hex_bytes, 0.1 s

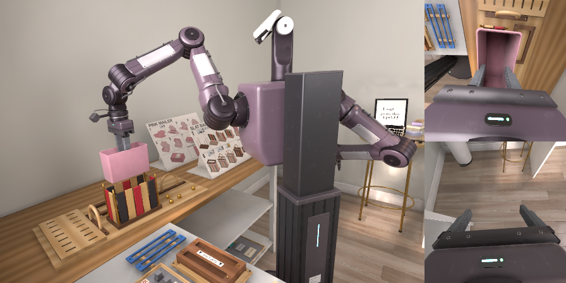R 609 548 1293, 40 73 55, 81 0 -59, 110. L -344 272 883, 0 100 1, -72 -1 69, 44. Base. Camera 542, -2 27 96, 100 6 0

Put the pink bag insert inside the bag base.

8008008008008008000008017E185280080080092D800800800
